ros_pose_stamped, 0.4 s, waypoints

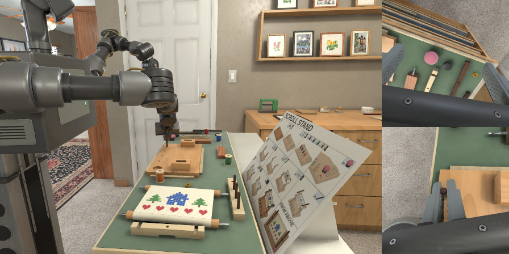R 423 291 86, -9 70 -71, 99 12 0, 7. L 336 488 243, 0 0 -100, 0 100 0, 110. Base. Camera 490 -741 399, 5 97 -24, 100 -6 -1
right_pose: {position: {x: 0.4230, y: 0.2910, z: 0.0857}, orientation: {x: -0.612, y: -0.692, z: -0.254, w: 0.286}}
right_gripper: {position: 0.0069}
left_pose: {position: {x: 0.3357, y: 0.4881, z: 0.2432}, orientation: {x: 0.000, y: -1.000, z: 0.000, w: 0.000}}
left_gripper: {position: 0.1100}
base: {forward: 0.0000, left: 0.0000, turn_left: 0.000}

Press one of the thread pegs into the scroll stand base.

right_pose: {position: {x: 0.4229, y: 0.2907, z: 0.0812}, orientation: {x: -0.611, y: -0.692, z: -0.256, w: 0.287}}
right_gripper: {position: 0.0003}
